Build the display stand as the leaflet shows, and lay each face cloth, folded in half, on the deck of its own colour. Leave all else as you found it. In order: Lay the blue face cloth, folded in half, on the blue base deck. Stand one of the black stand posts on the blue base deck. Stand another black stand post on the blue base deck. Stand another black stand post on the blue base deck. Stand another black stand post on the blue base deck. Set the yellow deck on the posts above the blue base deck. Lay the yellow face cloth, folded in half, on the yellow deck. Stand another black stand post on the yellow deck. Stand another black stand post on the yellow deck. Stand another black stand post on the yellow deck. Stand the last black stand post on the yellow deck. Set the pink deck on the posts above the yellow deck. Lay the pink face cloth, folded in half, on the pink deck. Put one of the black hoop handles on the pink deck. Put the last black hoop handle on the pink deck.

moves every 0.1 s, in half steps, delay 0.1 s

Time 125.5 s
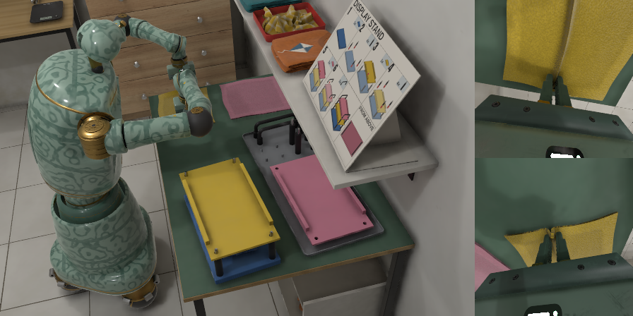C542 R431808644497598518402500479010e450746564 L421809692504598483402500478007e359751743

hold
hold
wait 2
R500506498500500500490
hold
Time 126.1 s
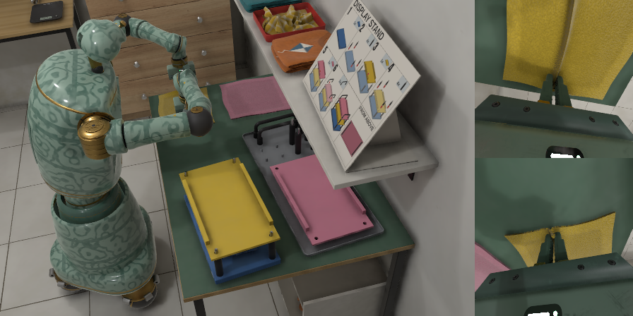C542 R431808644497598517402500479006e450746564 L421809692504598483402500478007e360751743

hold
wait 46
R498500498 L498500498
R498494498 L498494498
R500482500 L498480500
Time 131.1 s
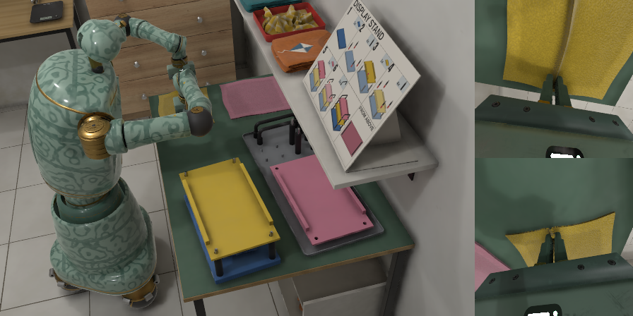C542 R431808644497598517402500479005e450746564 L421809692504598483402500478007e360751743

R500468498 L498466500
R498458498 L498458498500500500495
R498454500 L498456498
R500452500 L500454500
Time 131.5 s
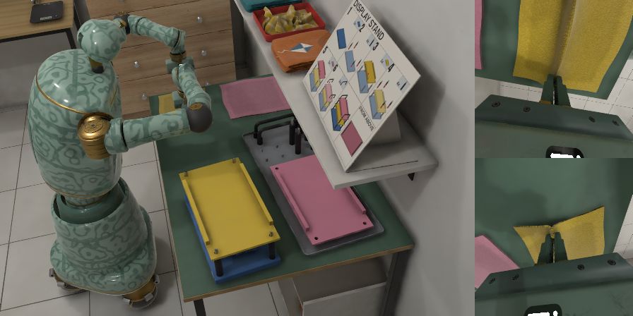C542 R431800644497598517402500479005e450742564 L420801692503598483402500479004e360749743

R500452500 L500452500
R500452498 L498452500
R500454498 L498452500
R498454500 L500452500
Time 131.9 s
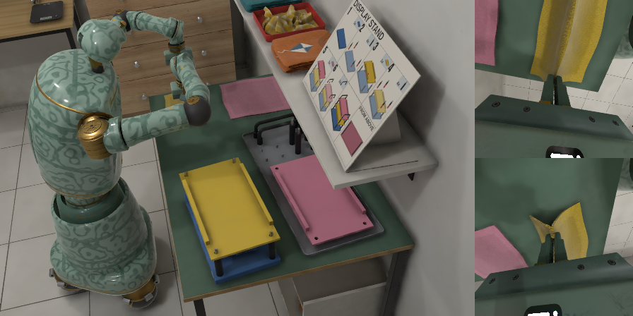C542 R431790643497598517402500479005e449735563 L420791692503598483402499478004e360745743

R498452500 L500452498
R500452498 L500454498
R503452494 L501452494
R508452485 L506452485
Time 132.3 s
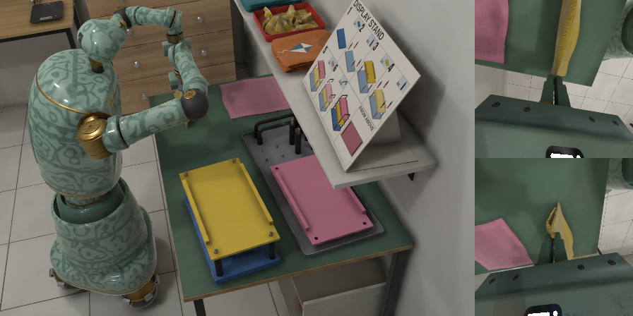C542 R431779643497598517402500479005e448729563 L421780692503598483402499478004e362742743

R512452479 L512452479
R515450470500498500500 L517450472
R518450466 L518450466500498498500
R520450466 L520448464
